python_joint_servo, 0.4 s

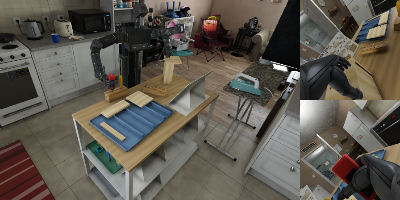R joints 85 72 -123 67 77 39 113, 618 -501 976, 70 72 1, 72 -70 0, 40, tips 10 -4 105, 18 51 102, 5 45 102, -14 47 99, -29 76 91. L joints 115 42 -101 120 75 -69 68, 489 79 1065, 1 0 -100, -96 27 -1, 70, tips 13 2 104, 18 -80 105, 4 -81 105, -11 -81 102, -24 -82 89. Torso joints 691. Base. Camera 1744 -945 1646, -67 47 -57, 53 84 7
right.servo_j([1.489, 1.250, -2.152, 1.174, 1.339, 0.683, 1.969])
right.gripper.move(0.040)
right.move_thumb(0.010, -0.004, 0.105)
right.move_index(0.018, 0.051, 0.102)
right.move_middle(0.005, 0.045, 0.102)
right.move_ring(-0.014, 0.047, 0.099)
right.move_little(-0.029, 0.076, 0.091)
left.servo_j([2.015, 0.733, -1.766, 2.095, 1.309, -1.204, 1.180])
left.gripper.move(0.070)
left.move_thumb(0.013, 0.002, 0.104)
left.move_index(0.018, -0.080, 0.105)
left.move_middle(0.004, -0.081, 0.105)
left.move_ring(-0.011, -0.081, 0.102)
left.move_little(-0.024, -0.082, 0.089)
torso.move(0.691)
base.move(0.000, 0.000, 0.000)

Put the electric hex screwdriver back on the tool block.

right.servo_j([1.491, 1.251, -2.152, 1.175, 1.338, 0.678, 1.970])
right.gripper.move(0.077)
right.move_thumb(0.013, -0.011, 0.103)
right.move_index(0.017, 0.085, 0.104)
right.move_middle(0.004, 0.077, 0.105)
right.move_ring(-0.012, 0.078, 0.101)
right.move_little(-0.025, 0.082, 0.090)
left.move_thumb(0.013, 0.003, 0.104)
left.move_ring(-0.011, -0.082, 0.102)
left.move_little(-0.024, -0.081, 0.089)
